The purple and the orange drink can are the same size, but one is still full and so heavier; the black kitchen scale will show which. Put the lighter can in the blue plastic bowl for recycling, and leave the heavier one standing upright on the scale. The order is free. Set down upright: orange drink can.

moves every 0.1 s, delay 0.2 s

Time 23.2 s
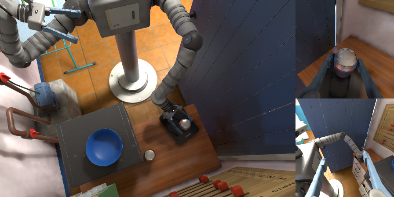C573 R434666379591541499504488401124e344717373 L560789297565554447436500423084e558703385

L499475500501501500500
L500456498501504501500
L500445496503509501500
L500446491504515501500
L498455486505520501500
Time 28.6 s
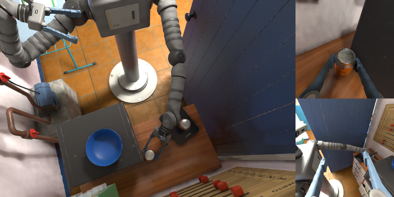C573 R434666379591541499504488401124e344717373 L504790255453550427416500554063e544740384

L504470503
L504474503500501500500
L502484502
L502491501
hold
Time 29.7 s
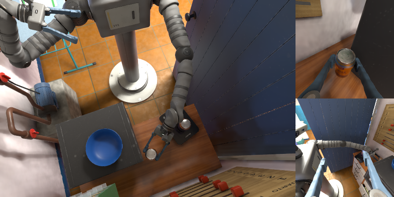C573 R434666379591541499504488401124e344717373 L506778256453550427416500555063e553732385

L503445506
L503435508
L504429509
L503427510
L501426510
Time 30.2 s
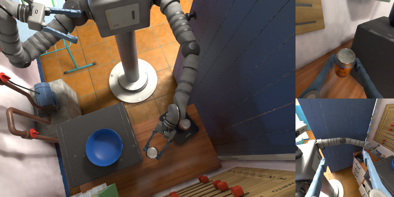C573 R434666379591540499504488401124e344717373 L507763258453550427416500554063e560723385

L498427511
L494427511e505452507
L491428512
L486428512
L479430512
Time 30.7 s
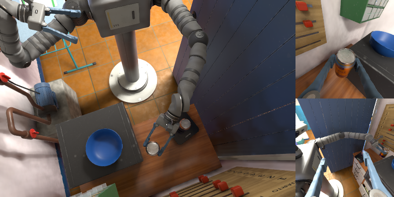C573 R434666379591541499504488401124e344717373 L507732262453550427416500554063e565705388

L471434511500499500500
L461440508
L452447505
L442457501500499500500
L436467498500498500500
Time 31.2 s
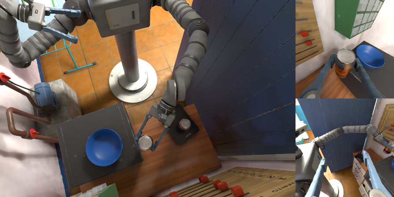C573 R434666379591541499504488401124e344717373 L497706266453550427416500554063e561688390

L431479494
L429489492500498500500
L428501490500498500500
L431512490499498500500
L443528491499498500500
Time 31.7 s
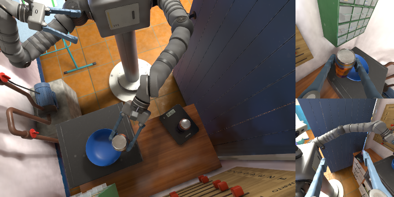C573 R434666379591541499504488401124e344717373 L472695265455550426415500552063e542680386

L458542493
L475546495
L488543498
L495533499
L499525500
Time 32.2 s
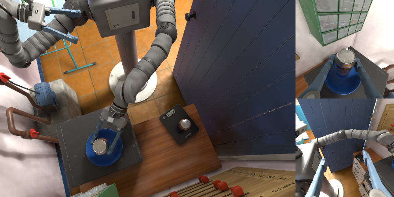C573 R434666379591541499504488401124e344717373 L454706263456550425414500551063e524685383

L500515500
hold
hold
hold
hold
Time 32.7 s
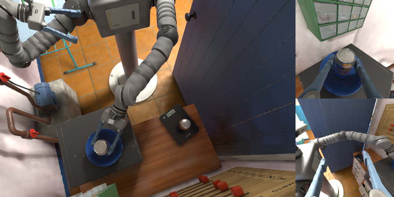C573 R434666379591541499504488401124e344717373 L453715263456549425414500550063e526688382

hold
L500503501501500500532
hold
hold
L500501500
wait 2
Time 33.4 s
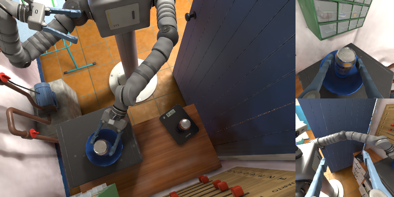C573 R434666379591541499504488401124e344717373 L453716263456550425414500550092e526688382

hold
hold
L504491507
L508481514
L514465524
L518454531
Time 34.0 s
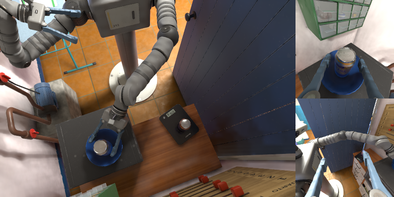C573 R434666379591540499504488401124e344717373 L453715263456550425414500550095e526688382

L519444535
L519442535
L516448529
L512458522
L507474514
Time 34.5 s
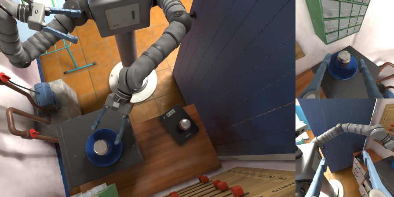C573 R434666379591540499504488401124e344717373 L460696275456550425413500550095e539674388

L503486507
hold
hold
hold
hold
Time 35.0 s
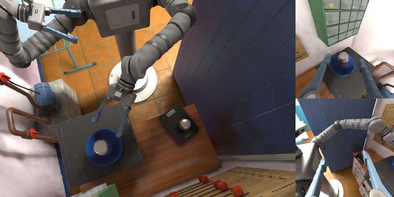C573 R434666379591541499504488401124e344717373 L462687279456550425414500550095e543668393

hold
hold
hold
hold
hold
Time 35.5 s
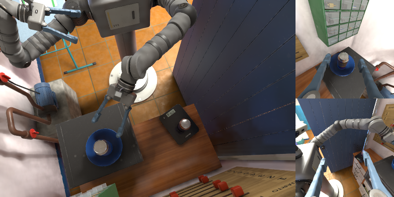C573 R434666379591541499504488401124e344717373 L462687279456550425414500550095e543668393

hold
hold
hold
hold
hold
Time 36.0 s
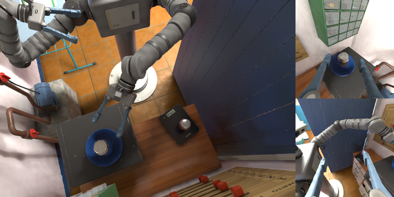C573 R434666379591541499504488401124e344717373 L463687279456550425414500550095e543668393

done
